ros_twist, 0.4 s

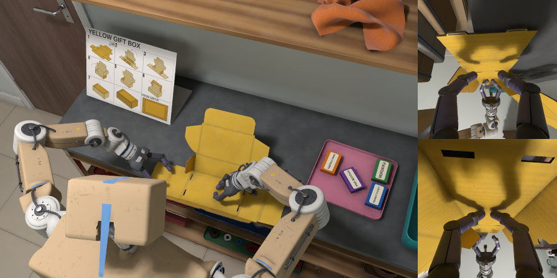R 417 -12 18, -3 59 -80, -100 -6 -1, 8, tips 0 -12 145, 0 13 146. L 399 184 37, 5 -72 -69, 100 5 2, 38, tips 0 28 146, 0 -27 147. Base. Camera -177 -414 1397, 47 31 -83, 40 -91 -11

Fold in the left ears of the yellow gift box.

right_twist: {linear: {x: 0.000, y: 0.000, z: 0.000}, angular: {x: 0.00, y: 0.00, z: 0.00}}
right_gripper: {position: 0.044}
right_thumb: {thumb_x: 0.000, thumb_y: -0.010, thumb_z: 0.000}
right_index: {index_x: 0.000, index_y: 0.004, index_z: 0.000}
left_twist: {linear: {x: -0.128, y: -0.049, z: -0.035}, angular: {x: -0.07, y: -0.17, z: -0.16}}
left_gripper: {position: 0.038}
left_thumb: {thumb_x: 0.000, thumb_y: 0.000, thumb_z: 0.000}
left_index: {index_x: 0.000, index_y: 0.000, index_z: 0.000}
cmd_vel: {linear: {x: 0.000, y: 0.000}, angular: {z: 0.000}}
